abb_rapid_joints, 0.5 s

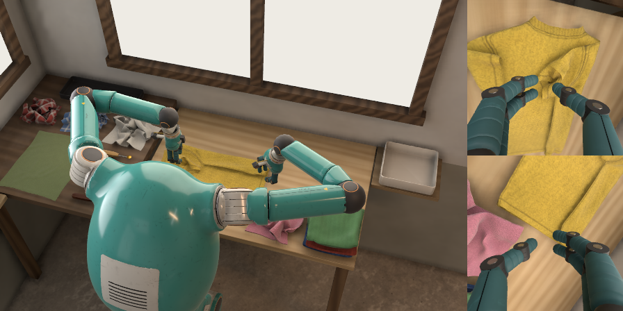R joints 58 90 -43 132 86 -62 16, 404 -234 873, 18 31 -93, 71 62 34, 22, tips 0 -20 146, 12 19 147, -12 19 147. L joints 95 57 -76 125 75 -84 -85, 413 109 854, 15 1 -99, 99 8 15, 20, tips 0 19 146, 12 -18 146, -12 -18 147. Torso joints 431. Base. Camera -823 -537 2407, 63 21 -75, 30 -95 -2
T_ROB_R: MoveAbsJ [57.6,89.5,-43.2,131.6,86.5,-62.0,15.7], vmax, fine, tool0;
T_ROB_R: g_MoveTo 22.0;
T_ROB_R: Set_thumb [0.0,-20.1,145.9];
T_ROB_R: Set_index [11.5,19.0,146.8];
T_ROB_R: Set_middle [-11.5,19.1,146.9];
T_ROB_L: MoveAbsJ [94.6,56.8,-76.2,124.9,75.2,-84.0,-85.0], vmax, fine, tool0;
T_ROB_L: g_MoveTo 19.7;
T_ROB_L: Set_thumb [0.0,19.1,145.6];
T_ROB_L: Set_index [11.5,-17.8,146.4];
T_ROB_L: Set_middle [-11.5,-17.8,146.5];
Set_torso [431.0];
Set_base [0.0,0.0,0.0];

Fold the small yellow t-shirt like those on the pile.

T_ROB_R: MoveAbsJ [58.7,88.5,-43.7,132.0,85.9,-64.6,16.9], vmax, fine, tool0;
T_ROB_R: g_MoveTo 22.2;
T_ROB_R: Set_thumb [0.0,-19.8,146.2];
T_ROB_R: Set_index [11.5,18.8,146.7];
T_ROB_R: Set_middle [-11.5,18.8,146.9];
T_ROB_L: MoveAbsJ [93.9,56.7,-75.6,125.1,75.9,-84.5,-79.1], vmax, fine, tool0;
T_ROB_L: Set_thumb [0.0,18.3,145.6];
T_ROB_L: Set_middle [-11.5,-18.3,146.5];
Set_base [0.2,0.1,0.0];
